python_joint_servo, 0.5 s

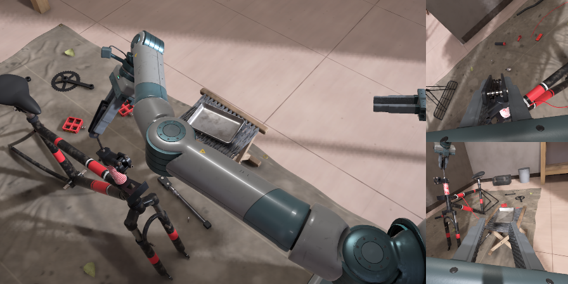R joints 25 23 -13 101 -94 66 -28, 649 -87 586, 33 91 -26, 85 -41 -33, 45. L joints 96 55 -103 53 56 -108 91, 575 770 681, -39 61 -69, 92 26 -30, 28. Torso joints 340. Camera -166 537 1596, 58 -7 -81, -11 -99 1
right.servo_j([0.442, 0.408, -0.230, 1.765, -1.644, 1.156, -0.485])
right.gripper.move(0.045)
left.servo_j([1.668, 0.954, -1.792, 0.930, 0.982, -1.892, 1.592])
left.gripper.move(0.028)
torso.move(0.340)

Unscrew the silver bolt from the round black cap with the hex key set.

right.servo_j([0.441, 0.408, -0.229, 1.767, -1.644, 1.156, -0.484])
left.servo_j([1.706, 1.009, -1.762, 0.985, 0.996, -1.866, 1.533])
left.gripper.move(0.000)
